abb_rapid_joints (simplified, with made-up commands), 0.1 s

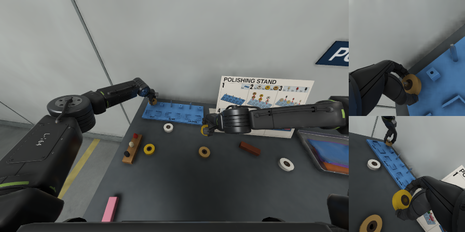R joints 107 54 -119 137 46 -66 87, 437 -150 127, 0 0 -100, 99 14 0, 45, tips 14 11 105, 20 69 105, 5 69 105, -9 36 47, -18 35 43. L joints 83 21 -101 53 70 -41 39, 718 141 54, 2 -2 -100, -99 12 -2, 45, tips 13 -10 105, 20 -67 105, 5 -67 105, -8 -36 47, -18 -35 43. Torso joints 739. Base. Head 0 48. Camera 133 0 557, 67 0 -75, 0 -100 0
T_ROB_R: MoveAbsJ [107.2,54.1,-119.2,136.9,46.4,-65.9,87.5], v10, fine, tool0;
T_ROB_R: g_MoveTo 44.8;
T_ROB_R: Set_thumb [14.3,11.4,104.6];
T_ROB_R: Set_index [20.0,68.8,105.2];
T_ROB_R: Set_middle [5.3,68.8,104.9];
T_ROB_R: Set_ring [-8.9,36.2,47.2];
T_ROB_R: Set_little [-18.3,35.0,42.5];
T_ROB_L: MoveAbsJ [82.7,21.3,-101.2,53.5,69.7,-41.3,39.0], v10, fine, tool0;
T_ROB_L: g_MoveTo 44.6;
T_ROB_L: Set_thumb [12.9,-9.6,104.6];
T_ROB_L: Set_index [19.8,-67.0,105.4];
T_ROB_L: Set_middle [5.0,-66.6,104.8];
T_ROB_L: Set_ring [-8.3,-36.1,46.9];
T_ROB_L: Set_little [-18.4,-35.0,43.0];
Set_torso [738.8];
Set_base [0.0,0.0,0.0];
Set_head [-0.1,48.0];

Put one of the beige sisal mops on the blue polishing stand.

T_ROB_R: g_MoveTo 29.9;
T_ROB_R: Set_thumb [15.1,23.6,103.3];
T_ROB_R: Set_index [19.9,63.0,105.4];
T_ROB_R: Set_middle [5.2,63.6,103.9];
T_ROB_R: Set_ring [-9.1,36.4,47.1];
T_ROB_R: Set_little [-17.9,35.0,42.5];
T_ROB_L: MoveAbsJ [81.1,20.8,-101.2,52.2,68.9,-39.9,39.0], v80, fine, tool0;
T_ROB_L: g_MoveTo 29.7;
T_ROB_L: Set_thumb [13.3,-20.8,103.6];
T_ROB_L: Set_index [18.8,-61.1,104.4];
T_ROB_L: Set_middle [4.9,-59.8,103.1];
T_ROB_L: Set_ring [-8.3,-35.7,47.2];
T_ROB_L: Set_little [-18.0,-34.3,43.1];
Set_base [0.0,0.2,0.0];
